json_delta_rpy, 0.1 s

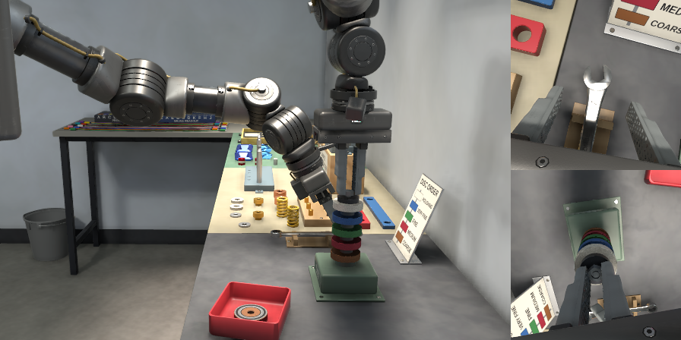R 610 -83 167, 0 0 -100, -90 43 0, 14. L 720 69 46, 43 -25 -87, -50 -87 0, 67. Base. Camera 69 -689 384, 50 83 -23, 86 -52 1

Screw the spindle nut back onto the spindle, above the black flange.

{"right": {"rotation": {"roll": 0.0, "pitch": 0.0, "yaw": -12.3}, "grip": 0.00}}
